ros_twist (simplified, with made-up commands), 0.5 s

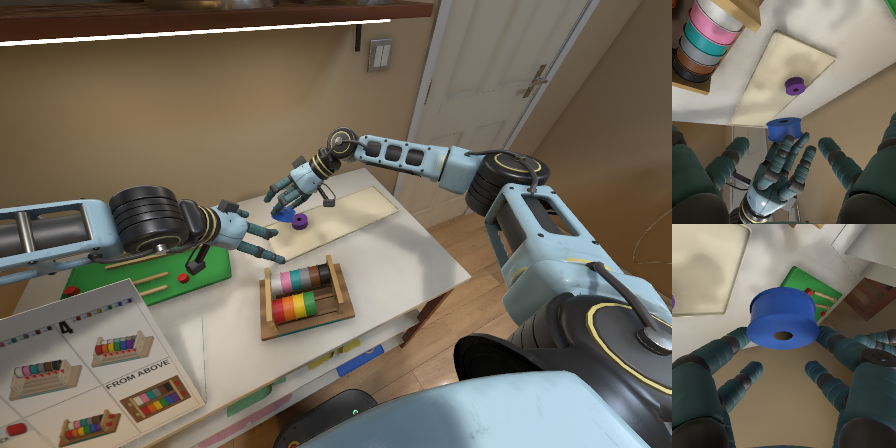R 577 -80 973, 18 75 -64, -56 61 57, 52, tips 18 -35 131, 19 34 131, -19 28 131, -19 -29 131. L 495 -4 988, 45 -46 -77, 82 56 14, 112, tips 19 92 116, 19 -95 112, -19 -42 131, -19 42 131. Base. Camera 126 -33 1362, 61 -28 -74, -41 -91 0

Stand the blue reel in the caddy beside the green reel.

right_twist: {linear: {x: -0.015, y: 0.011, z: 0.022}, angular: {x: 0.16, y: 0.18, z: -0.14}}
right_gripper: {position: 0.037}
right_thumb: {thumb_x: 0.000, thumb_y: 0.003, thumb_z: -0.001}
right_index: {index_x: 0.000, index_y: -0.006, index_z: -0.001}
right_middle: {middle_x: 0.000, middle_y: -0.006, middle_z: -0.003}
right_ring: {ring_x: 0.000, ring_y: 0.004, ring_z: -0.001}
left_twist: {linear: {x: 0.055, y: -0.079, z: -0.031}, angular: {x: -0.17, y: -0.01, z: 0.11}}
left_gripper: {position: 0.112}
left_thumb: {thumb_x: 0.000, thumb_y: 0.000, thumb_z: 0.000}
left_index: {index_x: 0.000, index_y: 0.000, index_z: 0.000}
left_middle: {middle_x: 0.000, middle_y: 0.000, middle_z: 0.000}
left_ring: {ring_x: 0.000, ring_y: 0.000, ring_z: 0.000}
cmd_vel: {linear: {x: 0.000, y: 0.000}, angular: {z: 0.000}}
